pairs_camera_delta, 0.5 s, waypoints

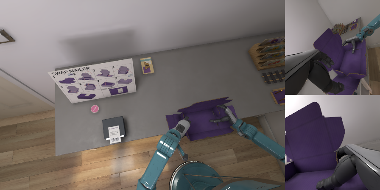R 428 108 1018, -91 1 42, 0 -100 2, 82, tips 21 -2 124, 20 96 125, 5 95 125. L 206 177 846, 19 29 94, -55 82 -14, 63, tips 15 -8 124, 21 -86 125, 4 -86 125. Base. Camera 1812, 0 -36 -93

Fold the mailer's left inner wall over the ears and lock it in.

R: position x=+1 y=+3 z=+9 rotation rx=+1.3 ry=+1.5 rz=-0.6 grip=-15 thumb thumb_x=-31 thumb_y=+2 thumb_z=-4 index index_x=+2 index_y=-5 index_z=+1 middle middle_x=+0 middle_y=+0 middle_z=+0 | L: position x=-75 y=+57 z=+20 rotation rx=+8.8 ry=+0.1 rz=-33.3 grip=+1 thumb thumb_x=+0 thumb_y=+0 thumb_z=+0 index index_x=+0 index_y=+0 index_z=+0 middle middle_x=+0 middle_y=+0 middle_z=+0 | base forward=+0 left=+0 turn_left=+0.0
